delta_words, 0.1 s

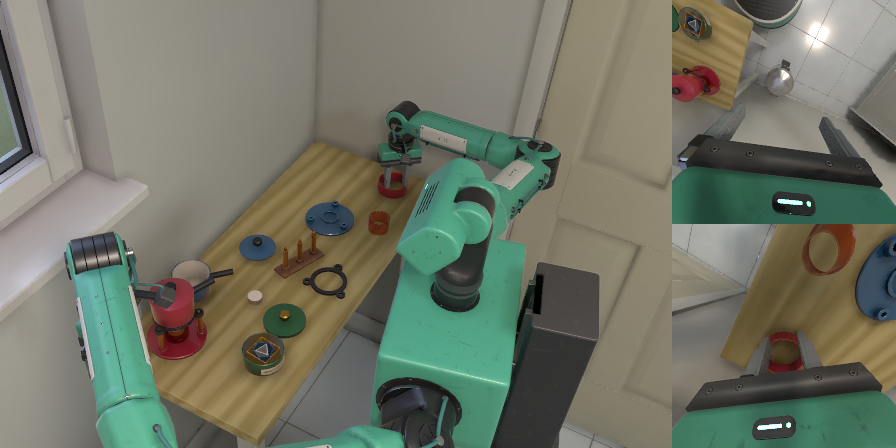R 225 1323 1655, 0 100 -2, -97 0 -23, 40. L -303 992 780, 0 100 0, -26 0 -97, 110. Base. Camera 2193, 3 67 74, 100 -4 0

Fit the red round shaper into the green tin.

R right 2 down 5 away 36 cw 2 L right 0 tipaway 0 B500500500
